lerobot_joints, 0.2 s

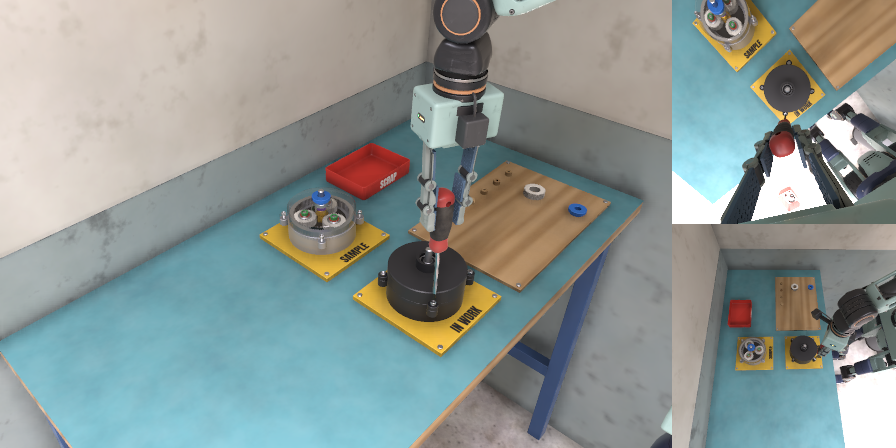R joints -23 14 -5 107 2 59 43, 445 141 1101, 0 1 -100, -43 -90 -1, 32. Torso joints 417. Base. Camera 83 720 1583, 56 -57 -60, -72 -70 -1
{"j1.pos": -22.8, "j2.pos": 14.0, "j3.pos": -4.9, "j4.pos": 107.3, "j5.pos": 1.7, "j6.pos": 58.6, "j7.pos": 42.7, "grip.pos": 23, "t1.pos": 416.8, "forward.pos": 0.0, "left.pos": 0.0, "turn_left.pos": 0.0}

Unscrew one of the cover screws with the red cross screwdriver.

{"j1.pos": -27.1, "j2.pos": 14.0, "j3.pos": -10.0, "j4.pos": 107.3, "j5.pos": 3.1, "j6.pos": 58.5, "j7.pos": 69.8, "grip.pos": 0, "t1.pos": 416.4, "forward.pos": 0.0, "left.pos": 0.0, "turn_left.pos": 0.0}
